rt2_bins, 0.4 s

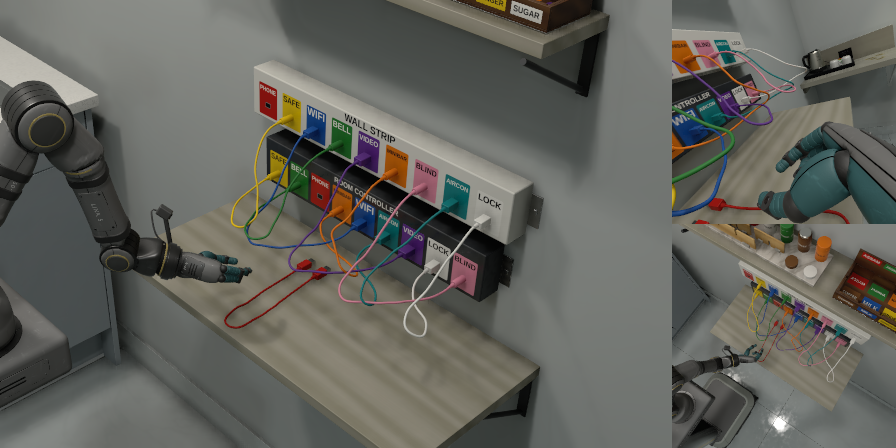R 494 -155 102, 91 0 -41, 0 -100 0, 15, tips 13 20 104, 13 58 106, 5 37 62. Base. Camera -403 -1266 1139, 60 58 -55, 71 -70 3

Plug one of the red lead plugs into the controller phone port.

0 182 136 87 128 127 130 207 128 128 128 128 128 128 128 128 128 128 128 128
